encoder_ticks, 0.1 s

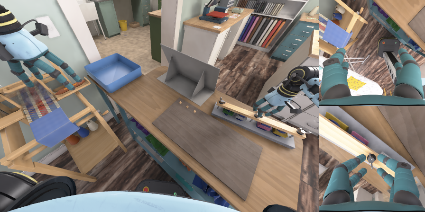R joints 66 64 -61 72 -102 93 84, 511 -479 119, 0 0 -100, -19 98 0, 24, tips 19 -20 131, 19 20 131, -19 20 131, -19 -20 131. L joints 154 76 -121 110 115 -114 125, 362 359 363, 0 0 -100, 0 -100 0, 112, tips 19 66 131, 19 -66 131, -19 -66 131, -19 66 131. Torso joints 705. Base. Camera 128 8 579, 62 7 -78, 11 -99 0
2798,2781,1352,2863,887,3110,2998,24,19,-20,131,19,20,131,-19,20,131,-19,-20,131,3798,2913,672,3300,3353,748,3475,112,19,66,131,19,-66,131,-19,-66,131,-19,66,131,705,0,0,2048

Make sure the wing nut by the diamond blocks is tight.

2826,2744,1352,2867,876,3140,3013,24,19,-20,131,19,20,131,-19,21,131,-19,-21,131,3797,2912,671,3299,3353,748,3474,112,19,66,131,19,-66,131,-19,-66,131,-19,66,131,705,0,0,2048
